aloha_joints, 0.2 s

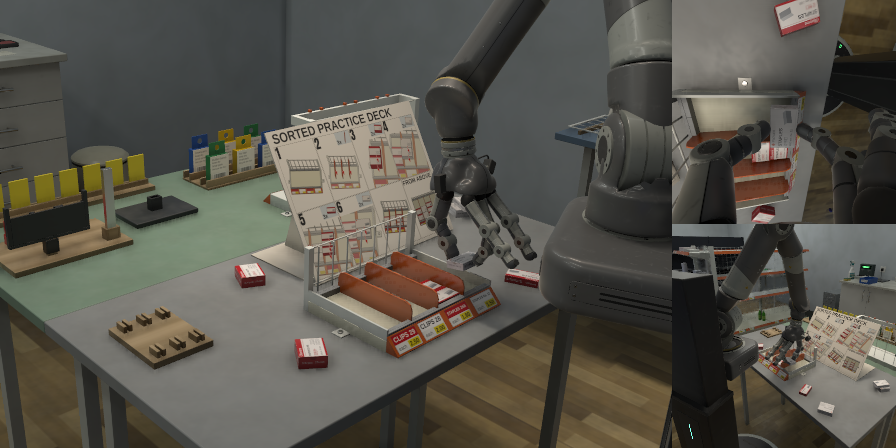R joints 66 26 44 136 -41 46 -169, 337 -140 97, -18 7 -98, -91 36 19, 34, tips 0 -30 176, 30 113 166, 0 27 178, -30 118 163. Torso joints 756. Base. Camera 20 1178 680, 37 -85 -37, -91 -41 3
[1.159, 0.460, 0.764, 2.380, -0.721, 0.802, -2.948, 0.22, 0.000, -0.030, 0.176, 0.030, 0.113, 0.166, 0.000, 0.027, 0.178, -0.030, 0.118, 0.163, 0.756, 0.000, 0.000, 0.000]

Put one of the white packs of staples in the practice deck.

[1.152, 0.465, 0.759, 2.378, -0.726, 0.800, -2.941, 0.12, 0.000, -0.028, 0.175, 0.030, 0.113, 0.166, 0.000, 0.024, 0.178, -0.030, 0.118, 0.163, 0.756, 0.000, 0.000, 0.000]
